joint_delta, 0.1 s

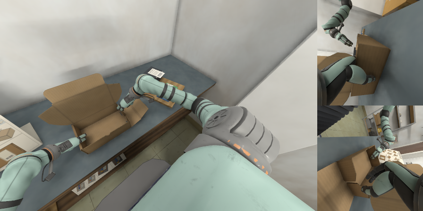R joints 28 45 -21 111 94 -79 -40, 469 -168 108, 43 5 -90, -4 100 4, 20, tips 13 23 104, 17 56 105, 4 55 105. L joints 28 37 -34 99 81 -53 -56, 487 98 28, 52 -16 -84, 6 99 -15, 7, tips 11 -38 104, 17 -56 105, 4 -59 104. Torso joints 271. Base. Camera 99 -51 591, 43 -45 -79, -66 -75 6

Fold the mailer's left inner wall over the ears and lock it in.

R506540550412682450421501t500499500m499500500 L498496499495495505490494t502490496i500503499m500500500 T499 B500500500
